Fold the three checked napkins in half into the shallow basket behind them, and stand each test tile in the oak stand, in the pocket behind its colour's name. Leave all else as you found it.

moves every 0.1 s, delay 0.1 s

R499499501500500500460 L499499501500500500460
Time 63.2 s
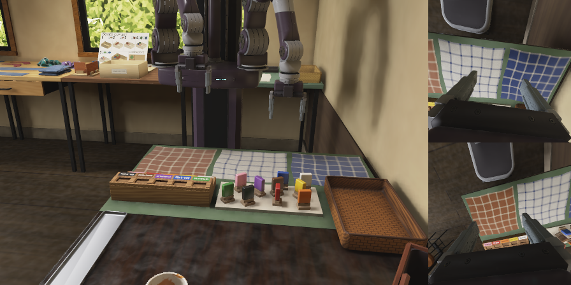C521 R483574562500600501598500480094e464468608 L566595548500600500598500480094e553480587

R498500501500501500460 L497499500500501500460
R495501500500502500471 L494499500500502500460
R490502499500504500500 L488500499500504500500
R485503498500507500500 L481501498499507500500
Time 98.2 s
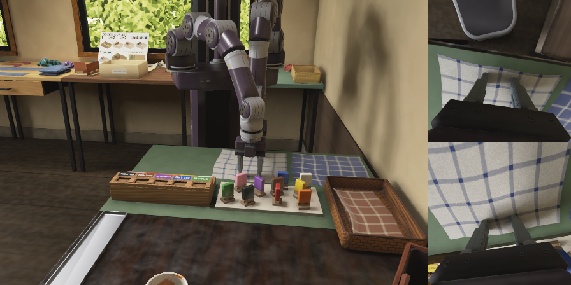C521 R530634511500600500599500484050e507523550 L539634558500600500599500484050e544509579

hold
R500501501
hold
R501501501500500500496 L500501501500500500494
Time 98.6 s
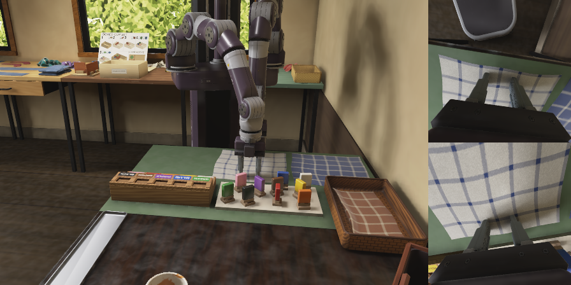C521 R530634511500600500599500484044e507523550 L539634558500600500599500484045e544509579

hold
hold
hold
R500501501500500499494 L500501501500500500495
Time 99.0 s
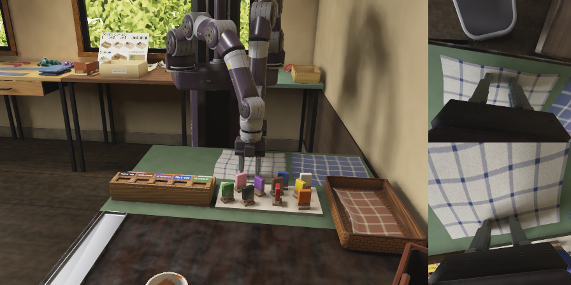C521 R530634511500600500599500484040e507523550 L538634558500600500599500483040e544509579

hold
hold
R500501501500500500500
R500501501500500500495 L500501501500500500494
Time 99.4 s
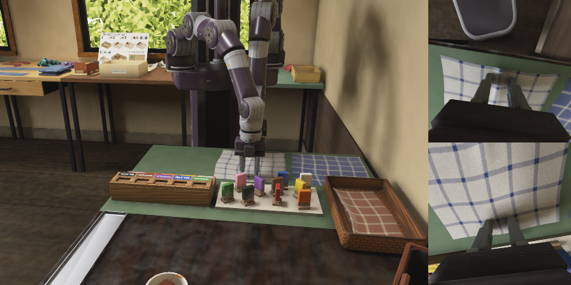C521 R530634511500600500599500484035e507523550 L539634558500600500599500483035e544509579

hold
hold
hold
R501501501500500500495 L500501501500500500495
hold
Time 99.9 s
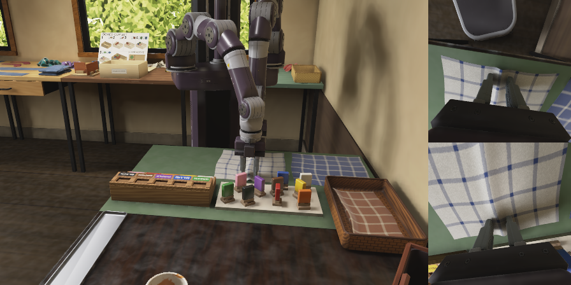C521 R530634511500600500599500484030e507523550 L538634558500600500599500483030e544509579

hold
hold
R500501501500500499493 L500501501500500500493
hold
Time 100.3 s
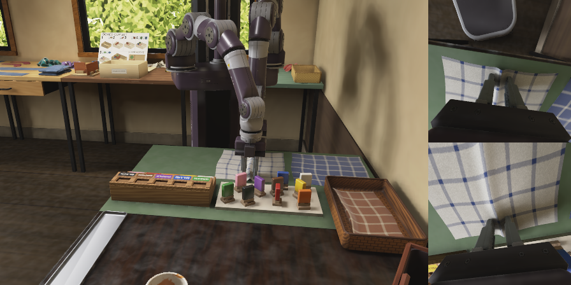C521 R530634511500600500599500484025e507523550 L538634558500600500599500483025e544509579

hold
hold
R500501501500500500494 L500501501500500500494
hold
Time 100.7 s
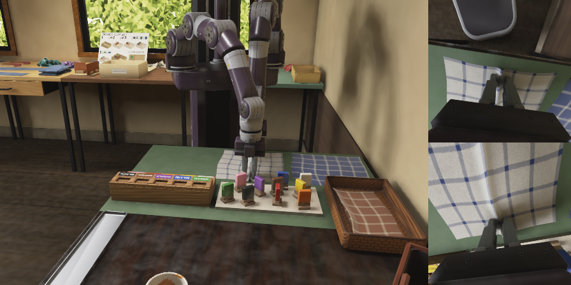C521 R530634511500600500599500484018e507523550 L538634558500600500599500483019e544509579

hold
hold
R500501501500500500495 L500501501500499500495
hold
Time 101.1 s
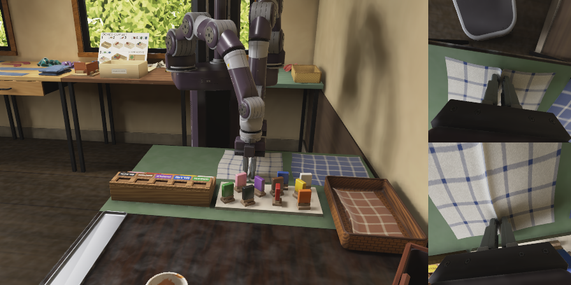C521 R530634511500600500599500483006e507523550 L538634558500600500599500483007e544509579

R500501501500500500503
hold
R500501501500500500495 L500501501500500500495
hold
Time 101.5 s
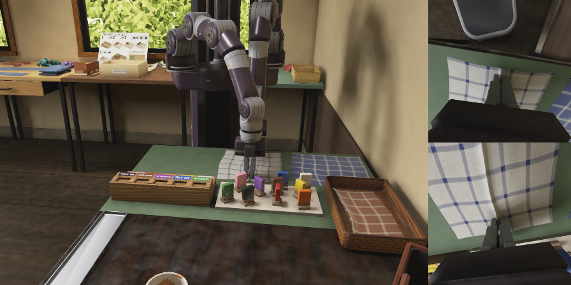C521 R530634511500600500599500483007e507523550 L538634558500600500599500484002e544509579

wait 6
R500498501 L500498501
R500494501 L500493501
R500485501 L500486501
R499478502 L500479502
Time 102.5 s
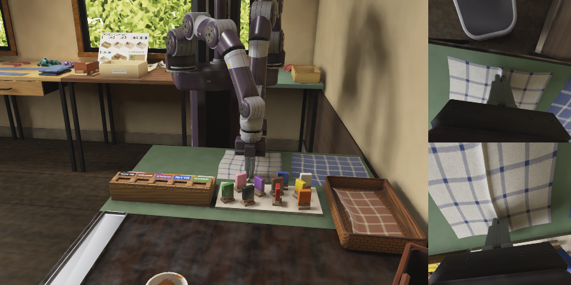C521 R530633511500600500599500484002e507522550 L538633558500600500599500484002e544508579

R499472502 L500473502
R500469501 L500469501
R500467501 L501467500
R501466501 L501466501
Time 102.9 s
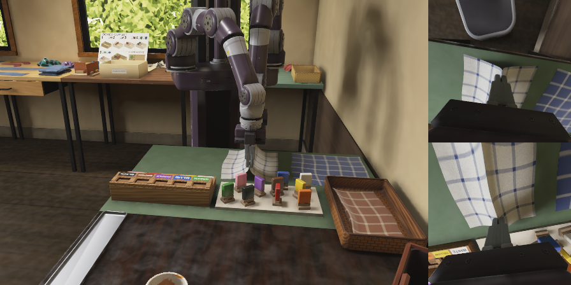C521 R530622511500600499599500484002e506513552 L538622558500600500599500484002e545499583

R501466500 L501467501
R501467500 L501468501
R502468500 L501469501
R503470500500499500500 L501470501500499499500
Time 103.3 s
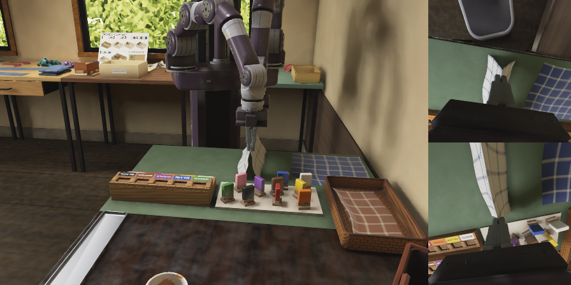C521 R530607511500600499599500484002e504502555 L539607558499600500599500484002e548488590

R504472500 L502473500
R504474500501498500500 L502475500501498500500
R505476500501498500500 L503477500501498500500
R506478499500498500500 L503479500500498500500
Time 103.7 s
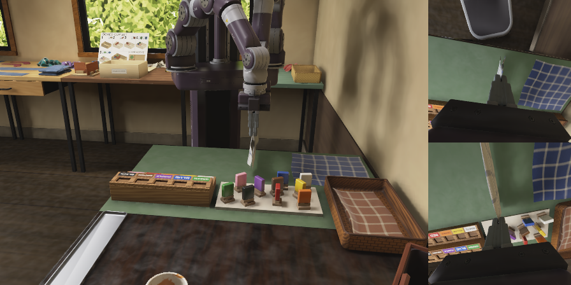C521 R532595511500600500599500485002e503496558 L540595558500600500599500485002e550480597

R507481499 L504481500500498500500
R508484500500498500500 L505483501
R508488500 L505487500500499499500
R507490499500499500500 L505490499
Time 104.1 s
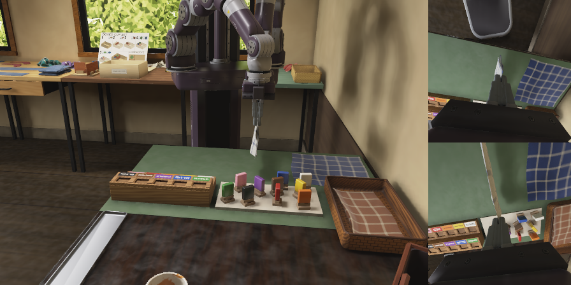C521 R535587510500600500599500488002e504493560 L542587557499600500599500488002e552476601

R506493499 L505494499500499500500
R505495500 L505496500
R504497500 L504497501
R503498500 L502498501
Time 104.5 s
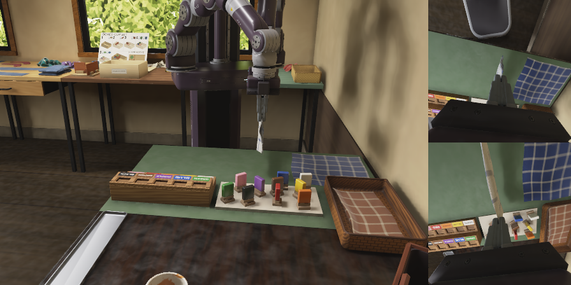C521 R538584510500600500599500489002e505493560 L544584557500600500599500489002e553474603

hold
L500499500
R499499501
hold
